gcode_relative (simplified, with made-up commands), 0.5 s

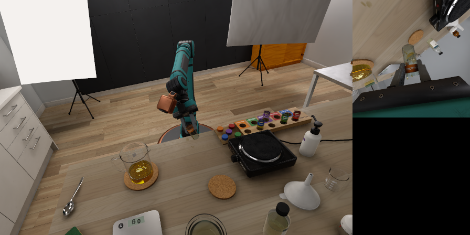R 552 -141 1065, 83 -3 -56, 30 87 39, 31. Base. Camera 1166 -327 1603, -79 17 -59, 28 95 -12

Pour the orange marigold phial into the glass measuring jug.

G91 G1 X-23.0 Y106.6 Z-23.9 A-11.7 B3.0 C7.5 S21.3
